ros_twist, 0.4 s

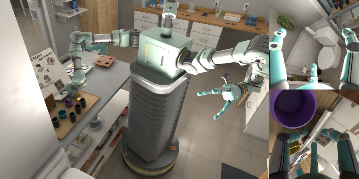R 491 -428 53, 11 -68 -72, 20 -70 69, 40, tips 0 -28 146, 24 14 147, -24 14 146. L 198 397 320, 85 -48 -21, -53 -80 -29, 142, tips 0 82 147, 71 -41 147, -71 -41 147. Base. Camera 939 545 897, -60 -50 -63, -66 75 5

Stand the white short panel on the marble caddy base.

right_twist: {linear: {x: 0.001, y: -0.007, z: -0.005}, angular: {x: 0.00, y: 0.00, z: 0.00}}
right_gripper: {position: 0.040}
right_thumb: {thumb_x: 0.000, thumb_y: 0.000, thumb_z: 0.000}
right_index: {index_x: 0.000, index_y: 0.000, index_z: 0.000}
right_middle: {middle_x: 0.000, middle_y: 0.000, middle_z: 0.000}
left_twist: {linear: {x: 0.000, y: 0.000, z: 0.000}, angular: {x: 0.00, y: 0.00, z: 0.00}}
left_gripper: {position: 0.142}
left_thumb: {thumb_x: 0.000, thumb_y: 0.000, thumb_z: 0.000}
left_index: {index_x: 0.000, index_y: 0.000, index_z: 0.000}
left_middle: {middle_x: 0.000, middle_y: 0.000, middle_z: 0.000}
cmd_vel: {linear: {x: 0.000, y: 0.000}, angular: {z: 0.000}}
